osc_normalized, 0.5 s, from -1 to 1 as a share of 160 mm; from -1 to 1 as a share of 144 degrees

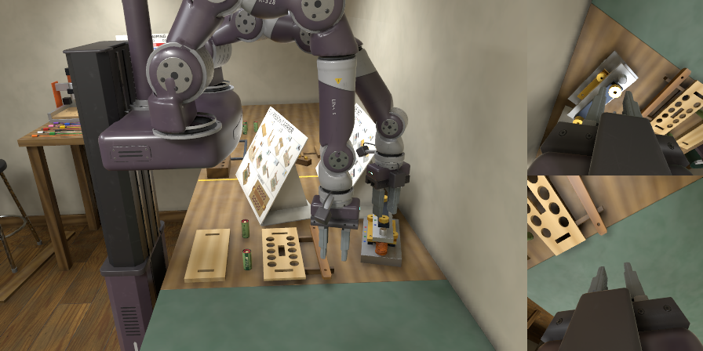R 349 -201 991, 0 0 -100, 97 -25 0, 33. L 504 -25 997, 0 -1 -100, -93 -36 0, 33. Base. Camera 213 -952 1488, -1 92 -39, 100 0 -3

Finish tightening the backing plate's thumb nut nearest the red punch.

[0.000, 0.000, 0.000, 0.000, 0.000, 0.000, 0.30, 0.037, 0.120, 0.155, -0.001, 0.002, 0.191, 0.28, 0.000, 0.000, 0.000]
